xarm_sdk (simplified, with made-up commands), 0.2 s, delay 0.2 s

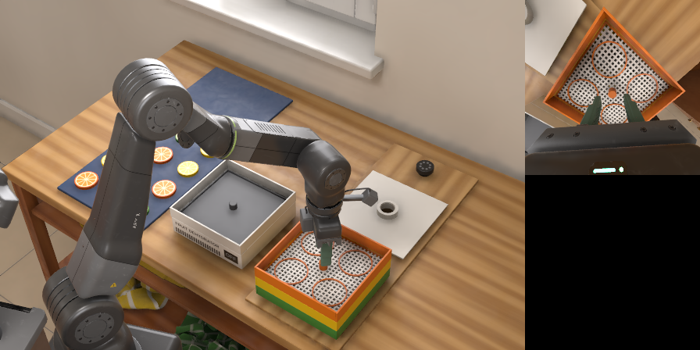R 355 -376 120, 0 0 -100, -91 -41 0, 40. Base. Camera -714 -621 1352, 69 24 -68, 28 -96 -4
arm.set_servo_cartesian([355.5, -375.7, 120.0, 179.9, 0.3, -65.9])
arm.set_gripper_position(311)
base.move(0.0, 0.0, 0.0)

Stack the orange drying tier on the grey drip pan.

arm.set_servo_cartesian([356.0, -374.3, 119.4, 179.8, 0.2, -65.9])
base.move(-0.1, 0.2, 0.0)
